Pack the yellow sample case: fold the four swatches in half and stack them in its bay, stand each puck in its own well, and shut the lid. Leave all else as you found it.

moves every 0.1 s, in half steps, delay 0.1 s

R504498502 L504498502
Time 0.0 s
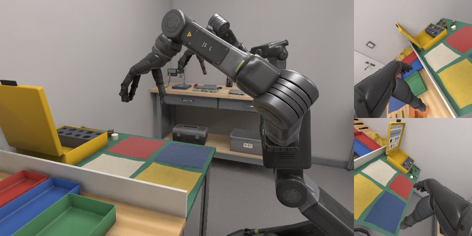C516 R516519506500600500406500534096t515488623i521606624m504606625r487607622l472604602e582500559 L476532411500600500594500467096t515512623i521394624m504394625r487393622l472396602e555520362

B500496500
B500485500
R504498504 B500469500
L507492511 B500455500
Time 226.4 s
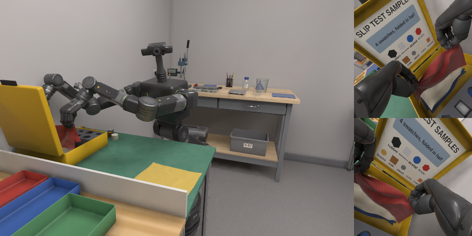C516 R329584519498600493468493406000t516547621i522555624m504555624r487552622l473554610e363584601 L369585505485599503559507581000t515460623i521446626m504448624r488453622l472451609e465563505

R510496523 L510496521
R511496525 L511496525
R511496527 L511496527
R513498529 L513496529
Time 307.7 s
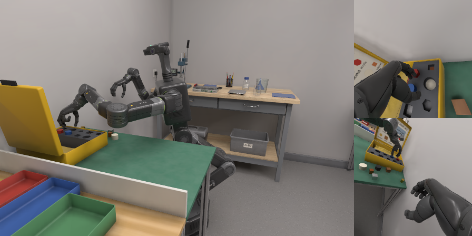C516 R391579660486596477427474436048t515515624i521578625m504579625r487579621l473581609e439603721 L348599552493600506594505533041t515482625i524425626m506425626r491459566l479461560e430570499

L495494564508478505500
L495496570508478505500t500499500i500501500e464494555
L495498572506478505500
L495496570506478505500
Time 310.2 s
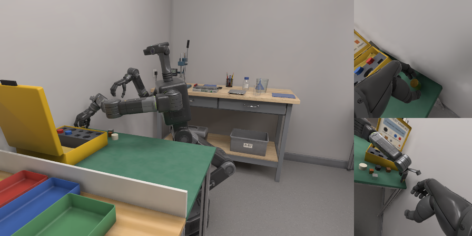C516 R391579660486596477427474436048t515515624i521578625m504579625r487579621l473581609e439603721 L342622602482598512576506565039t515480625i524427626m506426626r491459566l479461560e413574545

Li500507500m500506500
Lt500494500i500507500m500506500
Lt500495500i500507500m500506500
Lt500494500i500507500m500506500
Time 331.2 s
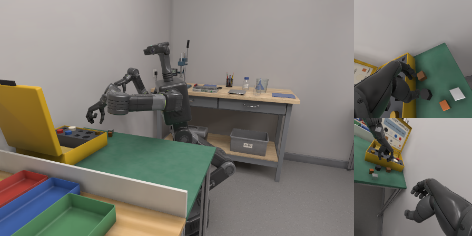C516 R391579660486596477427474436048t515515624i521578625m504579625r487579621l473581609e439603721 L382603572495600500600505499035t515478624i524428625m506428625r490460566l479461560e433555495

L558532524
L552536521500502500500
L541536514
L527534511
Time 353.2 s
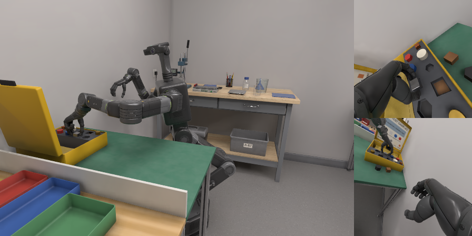C516 R391579660486596477427474436048t515515624i521578625m504579625r487579621l473581609e439603721 L363607533500600500596500473038t515480624i523425625m506429625r490459565l479460559e450560480

Lt501488499i500504500m500505499r500500498l501500499
Lt501489499i500505500m500505499r500500497
L502496500t501492499i500505500m500504499r500500497l500500497
L502486500t499505501i501500501m500496501r500500502l500500502
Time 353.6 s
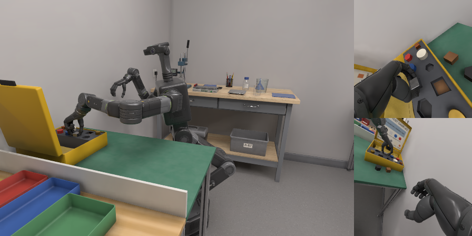C516 R391579660486596477427474436048t515515624i521578625m504579625r487579621l473581609e439603721 L363607533500600500596500473027t516473623i523430625m506432624r490459563l479460557e451561480

L500474500t499506501m500495501r500501503l500501503
L502464502t499507501m500495501
L505464507t500503500m500498500r500500502
L509476513498504502500t500501500
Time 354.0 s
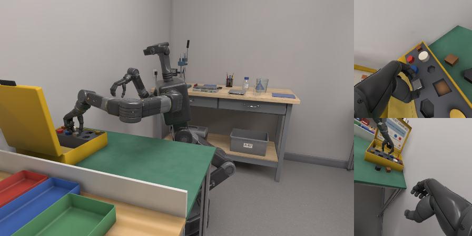C516 R391579660486596477427474436048t515515624i521578625m504579625r487579621l473581609e439603721 L364601534500600500596500473036t515479624i524429626m506427625r490460566l479461560e450558480

L512488519496506502500i500498500m500499500
L519494530494508503500m500499500
L526494543492510503500t500502500i500497500m500498500
L533496554489512505500m500498500
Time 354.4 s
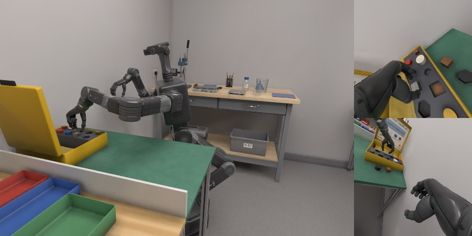C516 R391579660486596477427474436048t515515624i521578625m504579625r487579621l473581609e439603721 L367600540498600496595501468038t515479624i524427626m506427625r490460566l479461560e449557481

L536496562489514505500i500498500e485484512
L539496568487518505500t500503500i500497500m500497500
L541496571487518505500m500498500
L540498564487516505500t500504500i500497500m500497500
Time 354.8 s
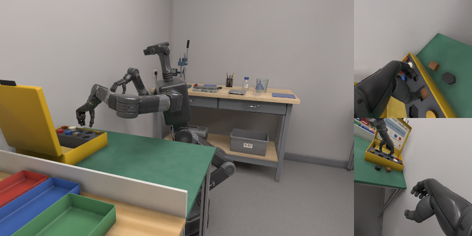C516 R391579660486596477427474436048t515515624i521578625m504579625r487579621l473581609e439603721 L374599553493599488590501457044t514482624i524424626m506424625r490460566l479461560e445555484

L534500558489514505500
L528504545491512505500m500498500
L523514534494510503500
L517534526496508502500
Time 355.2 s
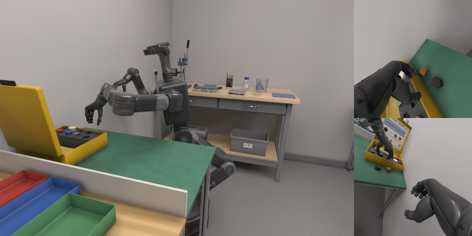C516 R391579660486596477427474436048t515515624i521578625m504579625r487579621l473581609e439603721 L379601563488598482586501449048t514485624i524422626m506421625r490460566l479461560e441554488

L514554520496506502500
L511562515496504502500e487524509
L509560511498504502500
L507552507
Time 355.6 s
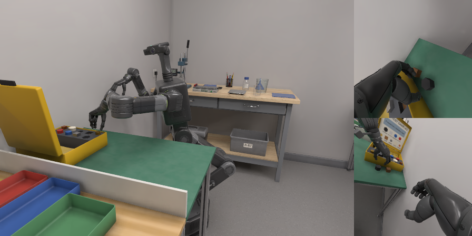C516 R390579660486596477427474436048t515515624i521578625m504579625r487579621l473581609e439603721 L381612566487597479584500446049t514485624i524422626m506421625r490460566l479461560e438559490

L506546505
L504540502
L502534500
L502520500
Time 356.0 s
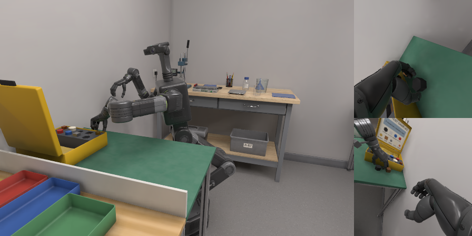C516 R391579660486596477427474436048t515515624i521578625m504579625r487579621l473581609e439603721 L382621567487597480584500446049t514485624i524422626m506421625r490460566l479461560e438564490

hold
L502498498
hold
hold
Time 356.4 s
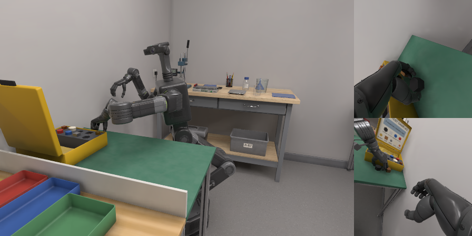C516 R391579660486596477427474436048t515515624i521578625m504579625r487579621l473581609e439603721 L382622567487597480584500446049t514485624i524422626m506421625r490460566l479461560e438565490

hold
hold
L500498498
hold
hold
L502498498
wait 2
Lt501494500i500506500m500505500
hold
Li500506500m500505500
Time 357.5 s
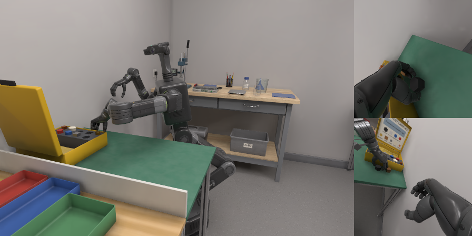C516 R391579660486596477427474436048t515515624i521578625m504579625r487579621l473581609e439603721 L382622567487597480584500446041t515481624i524426626m506425625r490460566l479461560e438565490

Lt500496500i500507500m500505500
Lt500496500i500507500m500505500
Li500507500m500505500
Lt500501500i499501499m500505500
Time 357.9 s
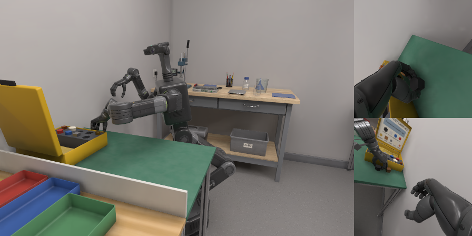C516 R391579660486596477427474436048t515515624i521578625m504579625r487579621l473581609e439603721 L382622567487597480584500446033t515479625i524431626m506430626r490460566l479461560e438565490

Lt500499500i499503499m500501500
Lt500493499i499506499m500501499r500500499
Lt501488498i500507499m500502499r500500497l500500498
Lt501485497i499508498m500505498l501500497
Lr500500497
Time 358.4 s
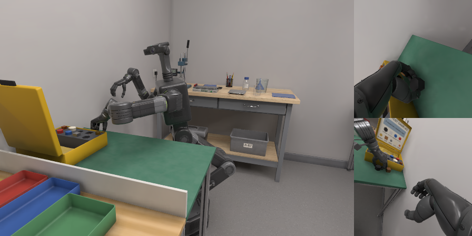C516 R391579660486596477427474436048t515515624i521578625m504579625r487579621l473581609e439603721 L382622567487597480584500446032t514479624i524433626m506431625r490460565l479461559e438565490

Li499508498m500505498r500500497l501499497
Lr500500497
Lt502487498r500500497l500500498
Lr500500497l500500498
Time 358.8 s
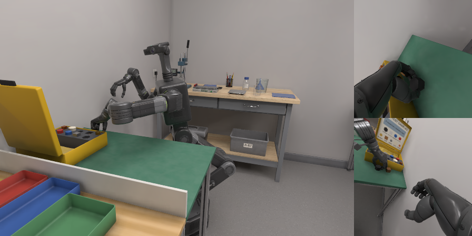C516 R391579660486596477427474436048t515515624i521578625m504579625r487579621l473581609e439603721 L382622567487597480584500446031t514478624i524433626m506432625r490460561l479460555e438565490

hold
L502496498r500499497l500499498
L502486496
L502472496
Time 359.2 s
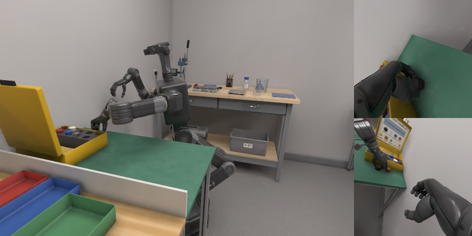C516 R391579660486596477427474436048t515515624i521578625m504579625r487579621l473581609e439603721 L382622567487597480584500446031t514478625i524433626m506432625r490459558l479460553e438564490

L501460494t503487497r499499499l500499499
L501456494500498500500e505470494
L501450492
L501446492500498500500r500499499l500499499
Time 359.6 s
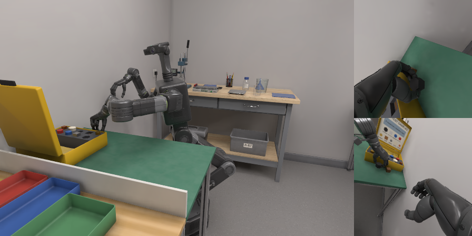C516 R391579660486596477427474436048t515515624i521578625m504579625r487579621l473581609e439603721 L382613566487597480585500447031t515478624i524433626m506432625r490458557l478459552e439559489

L501436490500498500500
L501432488500496500500
L501434486500496500500
L500446484500496500500
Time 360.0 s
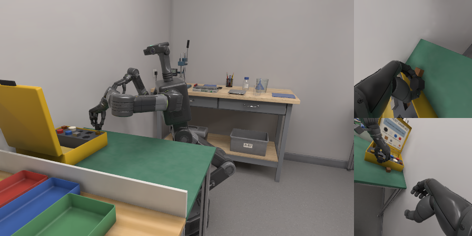C516 R391579660486596477427474436048t515515624i521578625m504579625r487579621l473581609e439603721 L382602564487597479586500448031t515478624i524433626m506432625r490458556l478458551e441553488

L498468478500494500500
L497486468500490500500e518490486
L497498453500488500500e524498480
L496498441500486500500e528502479
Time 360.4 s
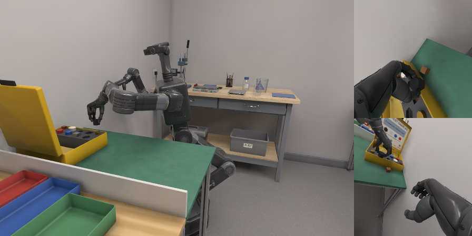C516 R390579660486596477427474436048t515515624i521578625m504579625r487579621l473581609e439603721 L381597559488597479588500453031t515478624i524433626m506432625r490458556l478458551e444551486

L495500431500484500500e535506473
L493500427500482500500e535506475
L493500427500482500500e534504477
L493500431500484500500
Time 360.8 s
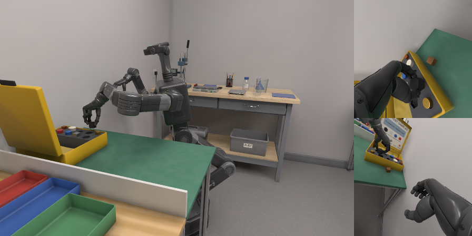C516 R391579660486596477427474436048t515515624i521578625m504579625r487579621l473581609e439603721 L379597545491597478593500463031t515478624i524433626m506432625r490458556l478458551e451552480

L494500439500486500500
L497502449500488500500
L498504460
L499508470498496502500t501487497m500504499r500499500
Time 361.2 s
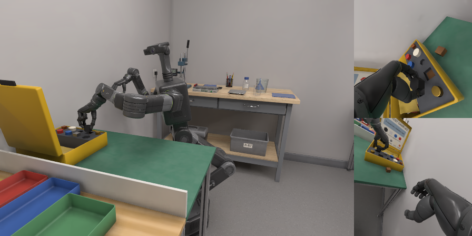C516 R391579660486596477427474436048t515515624i521578625m504579625r487579621l473581609e439603721 L378598533494597477596500472031t515478624i524433626m506432625r490458556l478458551e457554477

L498518480
L499526488500498500500
L501520492
hold
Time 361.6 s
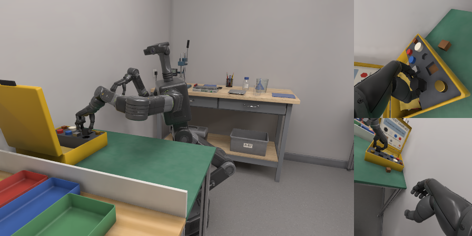C516 R391579660486596477427474436048t515515624i521578625m504579625r487579621l473581609e439603721 L378602529494597477597500474031t515478624i524433626m507432625r490457556l478458551e458556476

hold
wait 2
L502500500500502500500
L502502498500504500500
L502504498
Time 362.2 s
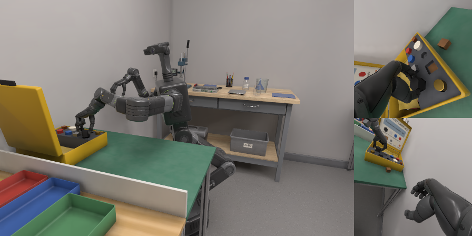C516 R391579660486596477427474436048t515515624i521578625m504579625r487579621l473581609e439603721 L378602529494597477596500473031t515478624i524433626m507432625r490457556l478458551e459556476

L502504498
L502506500
L502510500
hold
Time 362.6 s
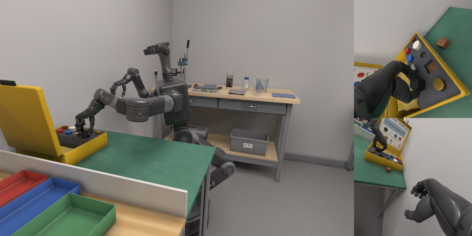C516 R391579660486596477427474436048t515515624i521578625m504579625r487579621l473581609e439603721 L378604529493597477596500472031t515478624i524433626m507432625r490457556l478458551e459557476

hold
hold
hold
hold
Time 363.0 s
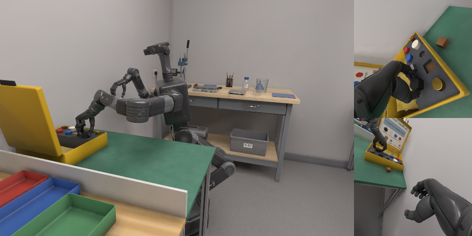C516 R391579660486596477427474436048t515515624i521578625m504579625r487579621l473581609e439603721 L378605529494597477596500472031t515478624i524433626m507432625r490457556l478458551e459557476

L502506500
L502512500t501490498i499507498m500504499
L502510500t501497500i500502500m500501500
Lt500501500i500499500m500499500
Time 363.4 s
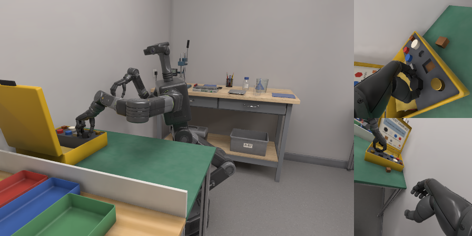C516 R391579660486596477427474436048t515515624i521578625m504579625r487579621l473581609e439603721 L377606529493597477596500472031t515478624i524433626m507432625r490457556l478458551e459558476

Lt500501500i500498500m500498500
Lt500501500i500497500m500498500
Lt500502500i500497500m500497500
L502502498t501504500i500494500m500496500
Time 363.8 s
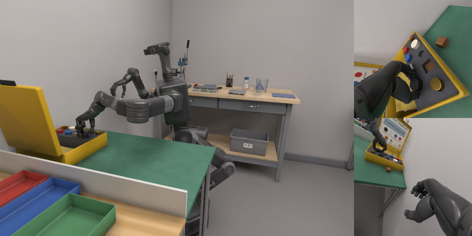C516 R391579660486596477427474436048t515515624i521578625m504579625r487579621l473581609e439603721 L378606529493597477596500472035t514481624i524432626m507430625r490457556l478458551e459558476

Li500494501
Lt500501500i501493501
Lt500499500
Lt500498500i501494500
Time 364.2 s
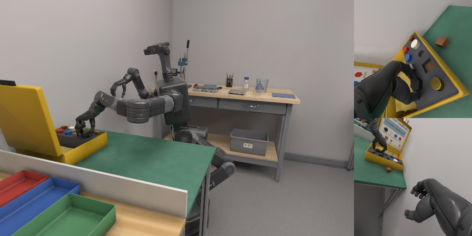C516 R391579660486596477427474436048t515515624i521578625m504579625r487579621l473581609e439603721 L378606529493597477596500472041t515483624i524428626m507426625r490457556l478458551e459558476

hold
hold
hold
hold
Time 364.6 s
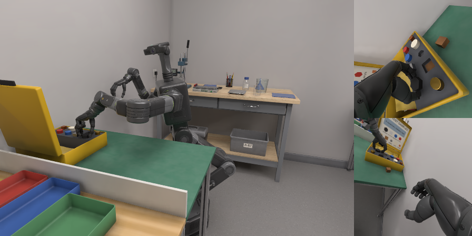C516 R391579660486596477427474436048t515515624i521578625m504579625r487579621l473581609e439603721 L378606529493597477596500472041t515482624i524425625m507426625r490457556l478458551e459558476

L502490500i501498501
L502478500
L500466504r500501501l500501501
L499464508i499501499r500500503l500500503
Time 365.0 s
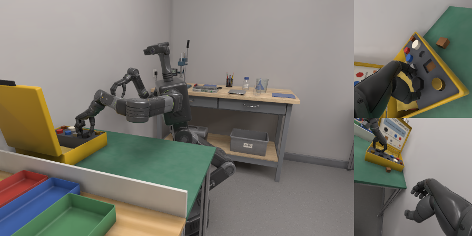C516 R390579660486596477427474436048t515515624i521578625m504579625r487579621l473581609e439603721 L377603529493597477596500472042t515482624i525423626m507426625r490457556l478458551e458557476

L499474514498498502500m500499500r500502506l500501504e487480509
L496486520496496502500r500501503l501502506
L491494531496494502500r500503504
L488496543494492503500m500499500r500502504l500501502
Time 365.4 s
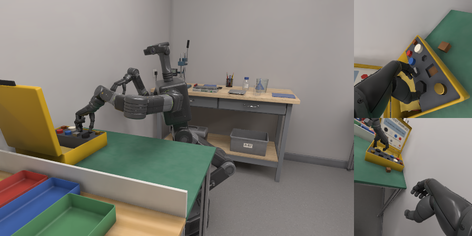C516 R391579660486596477427474436048t515515624i521578625m504579625r487579621l473581609e439603721 L376600533493596475597500475042t515482624i524424625m507425625r490459561l478460557e454554478

L484496557492492503500l500500502
L481496564489490505500t500501500i499499500m500498500
L477496572489488505500r500499501
L476496578489486505500t500502500i500499500r500499501e424482573
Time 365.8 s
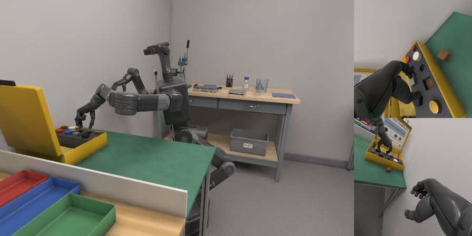C516 R391579660486596477427474436048t515515624i521578625m504579625r487579621l473581609e439603721 L372599545493594468598501482044t515482624i524424625m507423625r490460565l478460559e441552488

L476496578489486505500i500499500r500499501l501501501e428482579
L476496574489488505500m500499500e435484582
L481500566490490503500
L484500557492490503500
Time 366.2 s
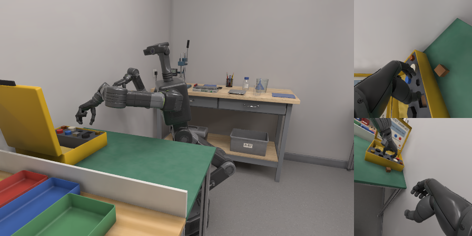C516 R390579660486596477427474436048t515515624i521578625m504579625r487579621l473581609e439603721 L367599561493592460599503490046t515484624i524423625m507422625r490460566l479461560e427549505

L488510541494492503500
L491522531496494504500
L494540523496496504500
L494556519496496502500
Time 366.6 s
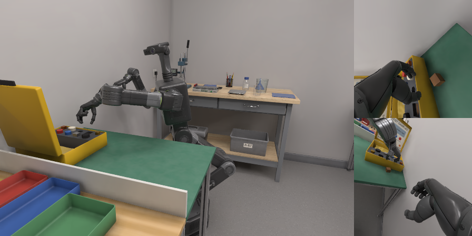C516 R391579660486596477427474436048t515515624i521578625m504579625r487579621l473581609e439603721 L364603568493590456600505495046t515484624i524423625m507422625r490460566l479461560e422551514

L496564516498496502500e483530526
L499560512
L499550506
L500544504500500500500
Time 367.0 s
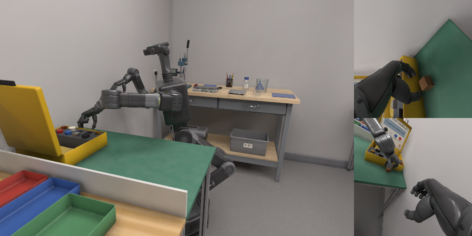C516 R390579660486596477427474436048t515515624i521578625m504579625r487579621l473581609e439603721 L363616571494589455600505497046t515484624i524423625m507422625r490460566l479461560e419557519

L500540502
L502534502
L502520500
hold
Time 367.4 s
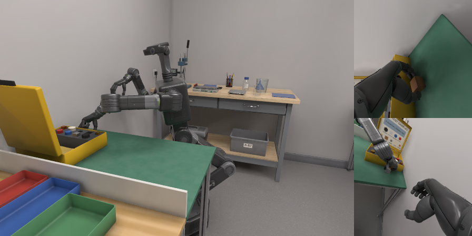C516 R391579660486596477427474436048t515515624i521578625m504579625r487579621l473581609e439603721 L363623571494589455600505497046t515484624i524423625m507422625r490460566l479461560e418562520

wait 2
L502494498t500497500i500501500m500501500
Lt500492499i500503500m499504499r500500498l500499498
L502494498t500495500i500505500m500505500r500500501l500499500
Lt500496500i500505500m500505500r500500501l500500501
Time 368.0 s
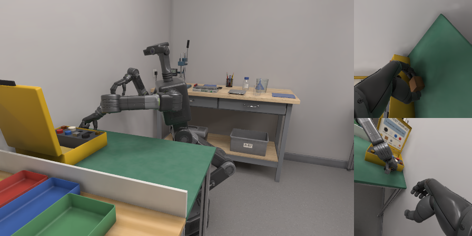C516 R391579660486596477427474436048t515515624i521578625m504579625r487579621l473581609e439603721 L363623571494589455600505497040t515479624i524424625m506424625r490460565l479461559e418561520

Lt500497500i500505500m500504500l500501501
Lt500497500i500504500m500505500
Lt500497500i500504500m500505500
Lt500501500i500505500m500502500
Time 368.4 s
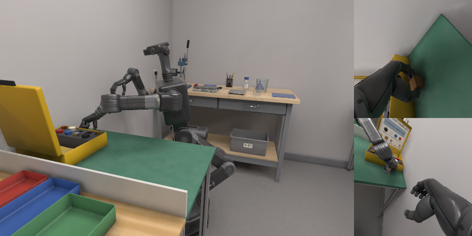C516 R391579660486596477427474436048t515515624i521578625m504579625r487579621l473581609e439603721 L363623571494589455600505497032t515477624i524430625m506430625r490460566l479461560e418561520

Lt500497499i500501499r500500499
Lt500492498i500502499m500502499r500500497l500499498
Lt501487497i499503499m500504498l501500497
Lr500500497l501499497
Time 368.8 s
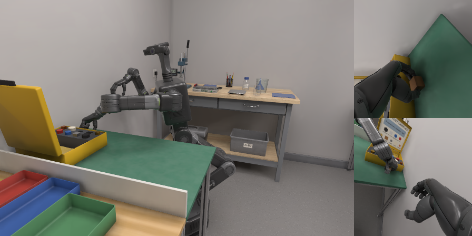C516 R391579660486596477427474436048t515515624i521578625m504579625r487579621l473581609e439603721 L363623571494589455600505497031t515476624i524431625m507430625r490460565l479461559e418561520

Li499505499m500505498r500500497l501499497
Lt501490498r500500497
Lr500500497l500500498
Lr500500497l500500498
hold
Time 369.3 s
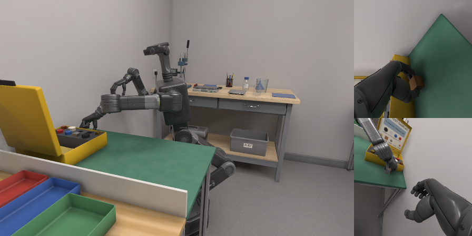C516 R391579660486596477427474436048t515515624i521578625m504579625r487579621l473581609e439603721 L363623571494589455600505497030t515475624i523431625m507430625r490460560l479460554e418561520

L502490498m499505499r500499497l500499498
L502476498
L502464496e502476498
L505456494500502500500r499499499l500499498
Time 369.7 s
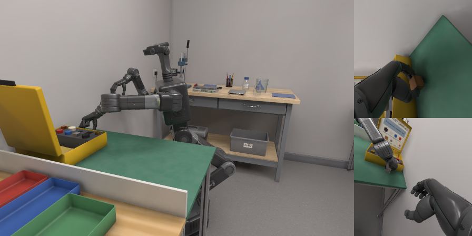C516 R391579660486596477427474436048t515515624i521578625m504579625r487579621l473581609e439603721 L363618571494589455600505497030t515475624i523431625m506430625r491459557l479459552e418559519

L505450492
L507444493500502500500
L505436490500502500500t500490498r500499499
L507430491500504500500
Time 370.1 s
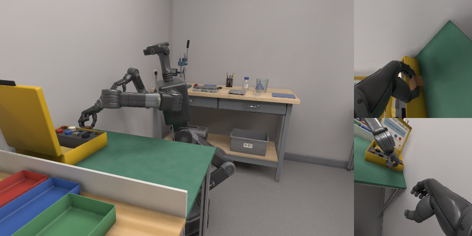C516 R391579660486596477427474436048t515515624i521578625m504579625r487579621l473581609e439603721 L364608570493589455600505495030t515475624i523431625m506430625r490458556l478458551e420553517

L507434489500504500500e514462485
L509450487500506500500
L514470477500508500500
L522488466500514500500
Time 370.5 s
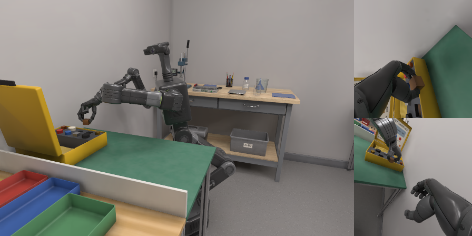C516 R391579660486596477427474436048t515515624i521578625m504579625r487579621l473581609e439603721 L365598567491589455599505491030t515475624i523431625m506430625r490458556l478458551e423547512

L527496451500520500500
L534500439500526500500
L537500435500526500500e561504418
L537502437500522500500e562504426
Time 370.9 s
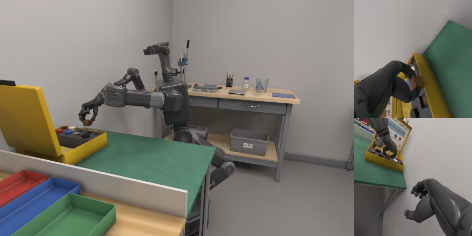C516 R391579660486596477427474436048t515515624i521578625m504579625r487579621l473581609e439603721 L371598556484589457597505475030t515475624i523431625m506430625r490458556l478458551e433548497

L529502449500516500500e554508439
L524504458500512500500e545510454
L517512472500508500500e531510469
L512524479
